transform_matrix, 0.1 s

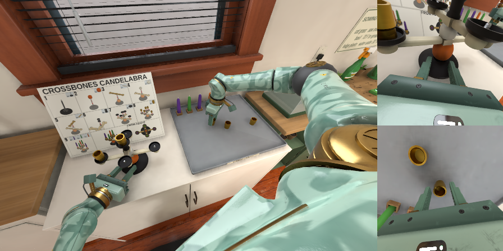R 485 -451 35, 1 1 -100, -36 93 0, 46. L 499 0 27, 57 -76 -30, -80 -60 0, 41. Base. Head -37 48. Camera 153 -47 551, 54 -40 -74, -60 -80 0
right matrix: -0.933 -0.359 0.007 0.485 -0.359 0.933 0.006 -0.451 -0.008 0.003 -1.000 0.035; gripper: 0.046
left matrix: 0.178 -0.801 0.572 0.499 -0.239 -0.599 -0.764 0.000 0.955 -0.001 -0.298 0.027; gripper: 0.041
base: 0.000 0.000 0.000
head: -0.639 0.833

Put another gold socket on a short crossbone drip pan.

right matrix: -0.933 -0.359 0.006 0.486 -0.359 0.933 0.006 -0.451 -0.008 0.003 -1.000 0.033
left matrix: 0.191 -0.802 0.566 0.499 -0.257 -0.598 -0.759 -0.001 0.947 -0.001 -0.321 0.018; gripper: 0.040
head: -0.638 0.834
